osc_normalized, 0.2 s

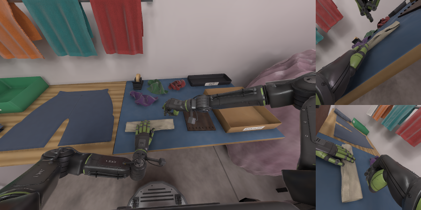R 488 -71 861, 17 33 -93, 44 82 37, 0, tips 21 44 81, 18 47 124, 6 44 74, -10 40 66, -22 39 60. L 402 47 736, 50 -2 -87, -87 5 -50, 30, tips 55 -104 74, 27 -144 96, 5 -153 102, -18 -145 97, -40 -123 85. Base. Head -3 46. Camera 102 -5 1344, 69 -3 -72, -5 -100 0

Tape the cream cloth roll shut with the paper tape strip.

[0.000, 0.000, 0.000, 0.000, 0.000, 0.000, 1.00, 0.000, 0.000, 0.000, 0.000, 0.000, 0.000, 0.000, 0.000, 0.000, 0.000, 0.000, 0.000, 0.000, 0.000, 0.000, 0.000, 0.000, 0.000, 0.000, 0.000, 0.000, 0.40, 0.000, 0.000, 0.000, 0.000, 0.000, 0.000, 0.000, 0.000, 0.000, 0.000, 0.000, 0.000, 0.000, 0.003, 0.007, 0.000, 0.000, 0.000, 0.000, 0.000]
